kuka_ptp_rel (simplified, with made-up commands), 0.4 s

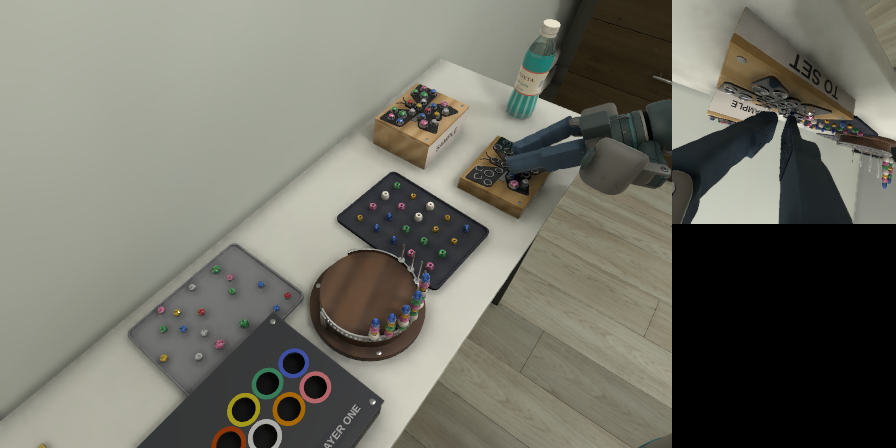R joints 77 56 107 83 60 -161, 353 -459 56, 85 15 -51, -18 98 -1, 10. Torso joints 102. Base. Camera 410 145 565, 25 -58 -78, -92 -39 0

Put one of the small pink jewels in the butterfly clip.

PTP_REL {A1 -1.49, A2 -2.58, A3 1.51, A4 -0.74, A5 0.42, A6 1.78}
